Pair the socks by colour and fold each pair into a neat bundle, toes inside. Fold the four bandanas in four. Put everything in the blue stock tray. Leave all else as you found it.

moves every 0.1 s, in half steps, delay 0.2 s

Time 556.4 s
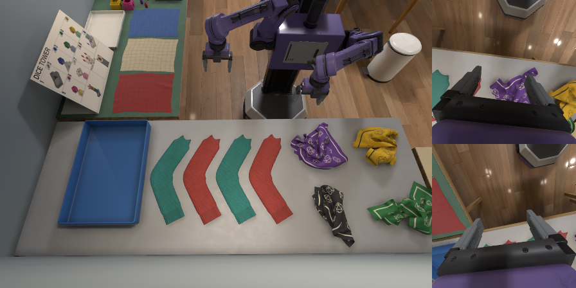C565 R502702434500600500600500495094e572657480 L598713396500600500600500495094e662679446

hold
R500496500 L500496500
R500490500e500490500 L500490500e500490500
R500478500e500478500 L500478500e500478500
R501464502e500462500 L500464500e502462499
R501450502e500452500 L500450500e500452500
R501438502e498444501 L500438500e497444502
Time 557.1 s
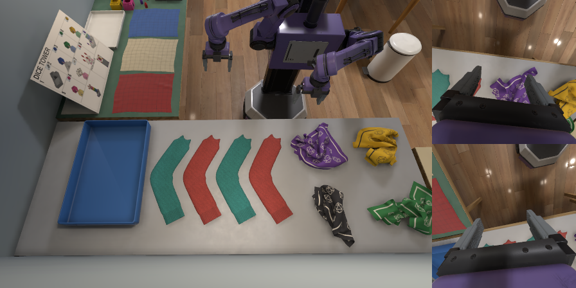C565 R502700434500600500600500495094e572655480 L598710396500600500600500495094e662677446

R500432500e497442502 L500432500e493440505
R500434500e497442502 L501436502e495442503
R500440500e498444501 L501440502e497444502
R500444500e498446501 L500444500e500446500
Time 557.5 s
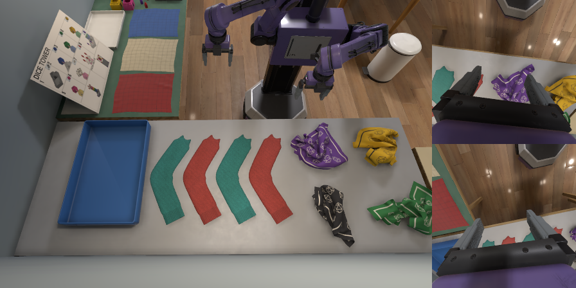C565 R502691434500600500600500495094e572645480 L598701396500600500600500495094e661667446

R500448500e500446500 L500446500e500446500
R500446500e500446500 L500446500e500446500
R500448500e500446500 L500448500e502446499
R500444500e500446500 L500444500e500446500
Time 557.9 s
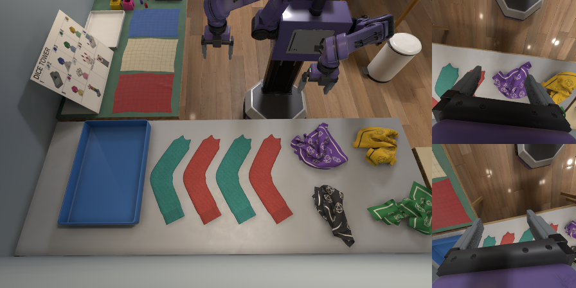C565 R502681434500600500600500495094e571637480 L598691396500600500600500495094e661659447

R500446500e500446500 L500446500e502446499
R500444500e500446500 L500444500e500446500
R500444500e500446500 L500444500e500444500
R500444500e500444500 L500444500e500444500
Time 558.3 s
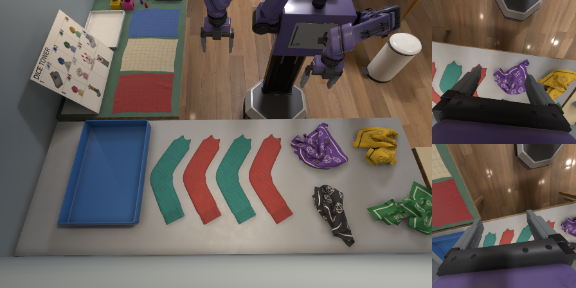C565 R502672434500600500600500495094e571628480 L598683396500600500600500495094e661650446

R500446500e500444500 L500446500e502444499
R500446500e500444500 L500446500e502444499
R500446500e500444500 L500446500e502444499
R500444500e500444500 L500444500e500444500
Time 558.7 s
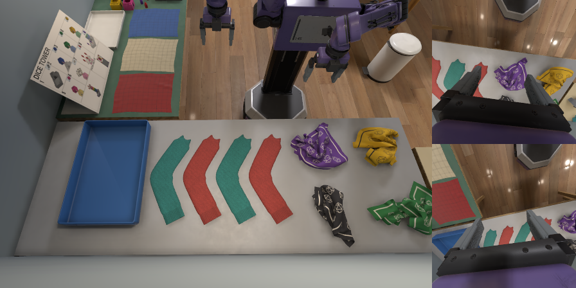C565 R502663434500600500600500495094e571619480 L598674396500600500600500495094e661641446

R501444502e502444499 L500444500e500444500
R501446502e502444499 L500446500e502444499
R501454502e505446497 L500454500e507444495
R500464500e503454498 L501464502e509454496
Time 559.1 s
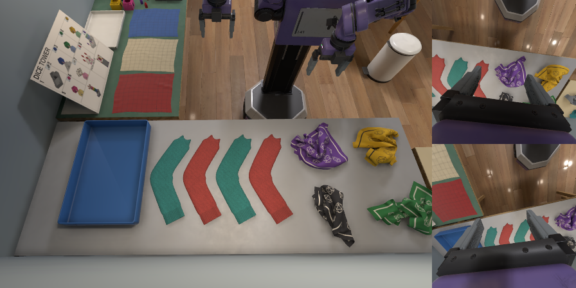C565 R502654434500600500600500495094e572610480 L598665396500600500600500495094e661632446

R500478500
L500490500
hold
hold
